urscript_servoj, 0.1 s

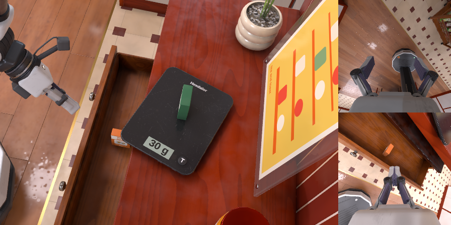R joints 113 9 128 -144 -55 143, 467 -387 870, 41 -50 -77, -17 -87 47, 0. L joints 125 0 68 0 -56 0, 680 248 1051, 0 0 -100, 0 -100 0, 96. Torso joints 719. Camera 327 -845 1658, 35 36 -87, 82 -57 9
servoj([1.9698, 0.1507, 2.2399, -2.5147, -0.9529, 2.5039]) # right
rq_move(255) # right
servoj([2.1730, -0.0005, 1.1834, -0.0014, -0.9854, 0.0011]) # left
rq_move(0) # left
set_torso([0.719])

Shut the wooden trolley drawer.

servoj([1.7668, 0.0731, 2.1823, -2.5571, -1.1075, 2.5250]) # right
